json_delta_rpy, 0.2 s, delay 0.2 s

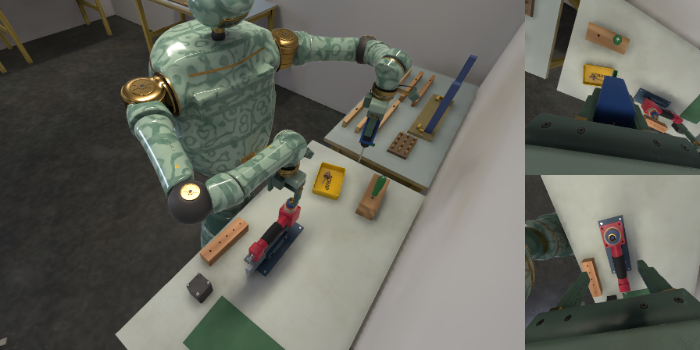R 340 -21 270, -1 0 -100, 99 17 -1, 85. L 393 315 392, 2 0 -100, 39 -92 1, 42. Base. Camera 682 -433 968, -48 45 -75, 67 74 2

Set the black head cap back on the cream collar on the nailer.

{"right": {"position": {"x": -2.2, "y": -42.1, "z": -17.2}}, "left": {"grip": 0.29}}
